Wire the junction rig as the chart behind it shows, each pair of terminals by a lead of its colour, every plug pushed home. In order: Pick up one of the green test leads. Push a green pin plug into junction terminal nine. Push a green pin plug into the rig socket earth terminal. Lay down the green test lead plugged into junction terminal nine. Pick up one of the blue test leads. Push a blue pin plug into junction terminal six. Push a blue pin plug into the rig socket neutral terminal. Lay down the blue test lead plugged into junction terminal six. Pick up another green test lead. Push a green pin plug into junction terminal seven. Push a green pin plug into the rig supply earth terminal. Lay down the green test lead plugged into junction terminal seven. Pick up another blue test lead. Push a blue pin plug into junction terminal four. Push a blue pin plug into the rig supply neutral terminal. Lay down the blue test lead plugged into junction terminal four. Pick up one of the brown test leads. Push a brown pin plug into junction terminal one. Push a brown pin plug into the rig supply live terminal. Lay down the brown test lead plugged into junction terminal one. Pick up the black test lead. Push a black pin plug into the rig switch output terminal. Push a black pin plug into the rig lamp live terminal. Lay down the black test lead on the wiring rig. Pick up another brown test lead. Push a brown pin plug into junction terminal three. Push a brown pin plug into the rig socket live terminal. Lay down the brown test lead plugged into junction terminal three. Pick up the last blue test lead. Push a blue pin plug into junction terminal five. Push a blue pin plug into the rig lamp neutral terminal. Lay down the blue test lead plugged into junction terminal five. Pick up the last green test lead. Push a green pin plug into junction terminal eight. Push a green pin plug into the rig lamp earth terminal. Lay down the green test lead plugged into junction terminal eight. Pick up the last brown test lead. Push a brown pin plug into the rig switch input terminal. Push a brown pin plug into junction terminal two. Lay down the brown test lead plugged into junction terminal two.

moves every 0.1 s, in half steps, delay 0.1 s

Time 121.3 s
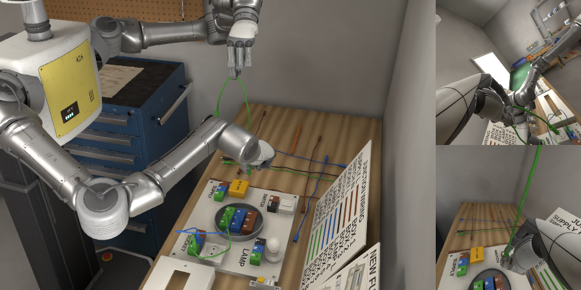C533 R523682498480593532580496559002t516537634i517563636m507547580r489543571e439644418 L513613502495594466514534593000t519453623i521442625m507451568r489453560e503619615

Rt501511496i502488495m500500499r500500499 Lt502483491
Rt503526489i505475488m500500496r500500497 Lt502483491
Rt505538480i508465478 Lt502483491
Rt504537481i507466480m500500497r500500497 Lt502483492
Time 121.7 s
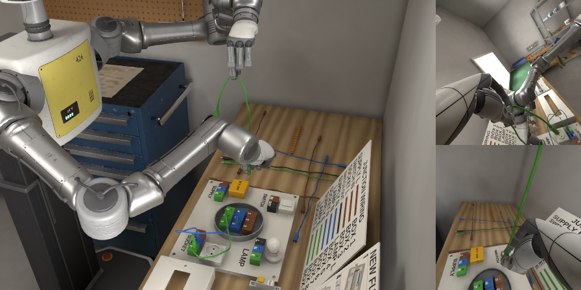C533 R523682498480593532580496559000t517539634i517560635m507547577r489543569e439644418 L513613502495594466514534593000t519453623i521442625m507451568r489453560e503619615

Rt504537481i507465480m500500497r500500497 Lt502483492
Rt504536482m500500497r500500497 Lt502483491
Rt504536482m500500497r500500497 L496500502t502483491
R486500504t504536482m500500497r500501497 L497506508t502483491
